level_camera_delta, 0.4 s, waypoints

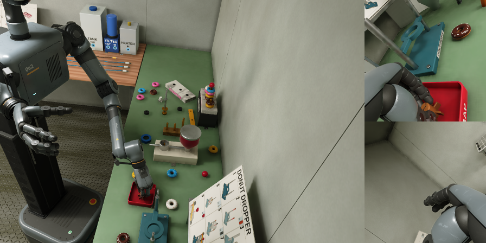R -251 508 522, 100 3 0, 0 -1 -100, 96, tips 17 -13 122, 29 106 123, 6 107 125, -18 107 121. L -60 1133 761, 1 100 -1, -56 1 83, 10, tips 17 -33 123, 25 -60 125, 6 -59 125, -14 -42 56. Base. Camera 1171, 8 66 75, 99 -12 0

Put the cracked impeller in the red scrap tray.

R501500500 L499502501500500500510t500506500i501494500m500493500r500501502 B500500500
